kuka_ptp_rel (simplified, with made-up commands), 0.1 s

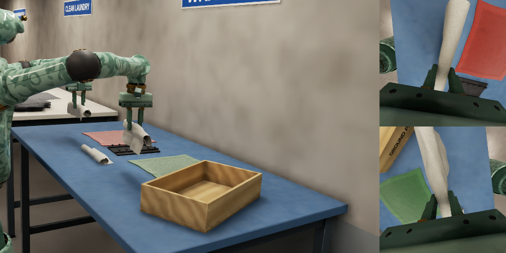R joints 132 51 -118 95 -104 104 -76, 524 -311 199, -1 0 -100, -99 14 1, 26. L joints 102 51 -78 103 139 -127 7, 506 258 185, 1 -1 -100, 100 -1 1, 26. Torso joints 260. Base. Camera -99 -1606 496, 54 82 -20, 84 -54 6

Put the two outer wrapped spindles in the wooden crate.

R: PTP_REL {A1 0.01, A2 -0.08, A3 0.02, A4 0.01, A5 0.00, A6 0.02, A7 0.07}
R: GRIP(16.5)
L: PTP_REL {A1 -0.03, A2 0.02, A3 0.05, A4 -0.13, A5 -0.01, A6 -0.01, A7 -0.14}
L: GRIP(0.0)
SET_base({forward 0.0, left -4.9, turn_left 0.00})
